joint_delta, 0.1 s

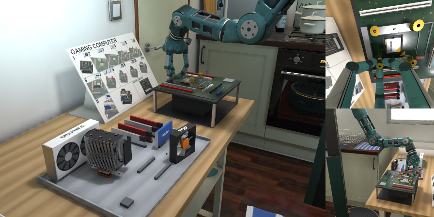R joints 40 24 77 -20 -65 -149, 435 -347 142, 0 0 -100, -35 94 0, 15, tips 0 -16 153, 13 8 153, -14 8 153. Torso joints 824. Base. Camera 487 760 488, 0 -91 -41, -100 0 0

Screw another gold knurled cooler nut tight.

R483515474426457633485t500503498i494497497m504498498 B500500500
